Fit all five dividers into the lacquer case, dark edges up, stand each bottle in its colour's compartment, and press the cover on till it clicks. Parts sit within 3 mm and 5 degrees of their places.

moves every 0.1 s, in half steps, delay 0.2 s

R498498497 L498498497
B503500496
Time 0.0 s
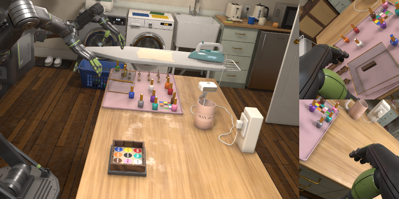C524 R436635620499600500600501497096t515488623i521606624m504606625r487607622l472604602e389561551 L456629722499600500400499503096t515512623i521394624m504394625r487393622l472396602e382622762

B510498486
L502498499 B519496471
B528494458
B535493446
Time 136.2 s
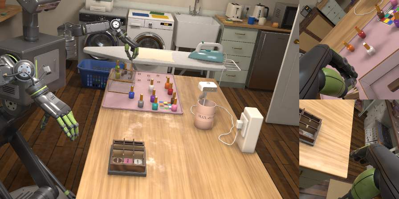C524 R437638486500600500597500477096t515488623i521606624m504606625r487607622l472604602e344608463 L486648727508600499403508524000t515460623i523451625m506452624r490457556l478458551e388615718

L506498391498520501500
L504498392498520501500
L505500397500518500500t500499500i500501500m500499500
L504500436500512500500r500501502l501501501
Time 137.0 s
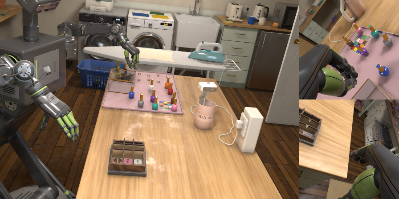C524 R437638486501600500597500477096t515488623i521606624m504606625r487607622l472604602e344608463 L487648698507600498409507541000t515461624i523451625m506451625r490458559l478459553e389613718

Ll500501501 B495505505
B487512512
B479520520
L495500510 B471527527
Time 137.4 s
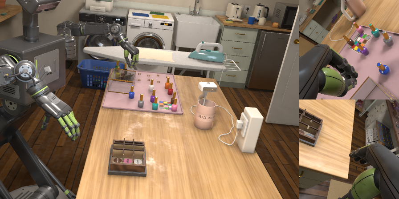C524 R438639491500600501598500479096t515488623i521606624m504606625r487607622l472604602e345608466 L483648704507600499408507539000t515461624i523451625m506451625r490459560l478460554e386613722

B465533532
B460537537
B456540541
B452543544
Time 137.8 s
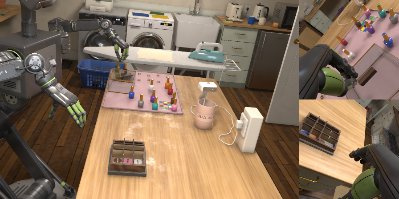C524 R438638515500600500599500488096t515488623i521606624m504606625r487607622l472604602e348608482 L464648731507600499405507531000t515461624i523451625m506451625r490459560l478460554e364613740

B452543545
B452543545
B453542543
B457539540
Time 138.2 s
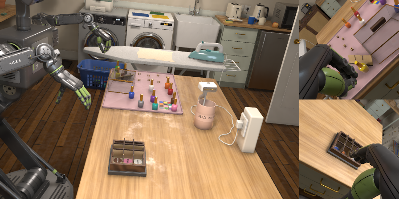C524 R434638554500600500600500503096t515488623i521606624m504606625r487607622l472604602e351608504 L427648771508600500402507516000t515461624i523451625m506451625r490459560l478460554e331613762

B462535536
B467530531
B474524524
B482517517
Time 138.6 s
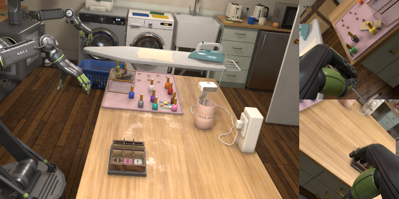C524 R428638580501600500599499514096t515488623i521606624m504606625r487607622l472604602e350608523 L397648795508600501400508505000t515461624i523451625m506451625r490459560l478460554e302613777

B490510510
hold
hold
hold
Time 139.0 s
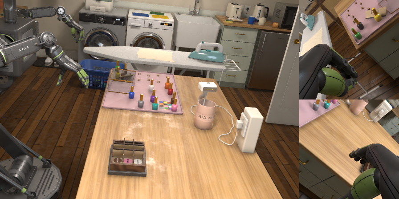C524 R427638586500600500599500516096t515488623i521606624m504606625r487607622l472604602e350608528 L391648800508600501400508503000t515461624i523451625m506451625r490459560l478460554e293613781

hold
hold
hold
hold
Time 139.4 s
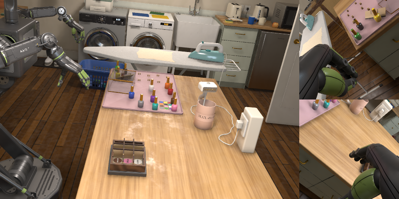C524 R427638585500600500599500516096t515488623i521606624m504606625r487607622l472604602e350608528 L391648800507600501400507503000t515461624i523451625m506451625r490459560l478460554e293613781

hold
hold
L512500492500504500500i500500499m500499500
L526502485500508500500t500503500i501494500m500494500r500500502l501500502
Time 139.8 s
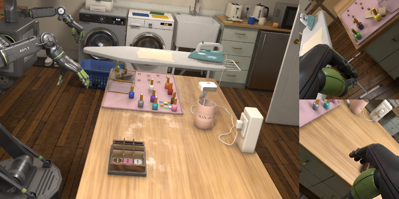C524 R427638585500600500599500516096t515488623i521606624m504606625r487607622l472604602e350608528 L391648800508600501400508503000t515461624i523451625m506451625r490459560l478460554e293613781

L549506476500512500500t500509501i502487501m500486501r500501505l500500503
L570510464501518502500t500512501i502485501m500484501l500500503
L583512456501522502500i500488500r500501503l500500503
L592514450500526500500m500494500r500500502
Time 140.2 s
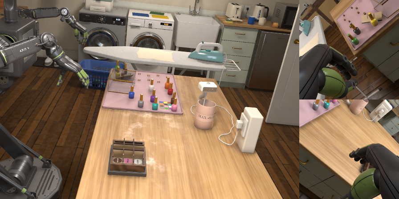C524 R426638585500600500599499516096t515488623i521606624m504606625r487607622l472604602e350608528 L403650794507600501401507515017t515470625i525438626m506437626r490460565l478460557e301612786

L593514449500526500500
L593514449500526500500l500501501
L592514450500526500500
L591514449500526500500
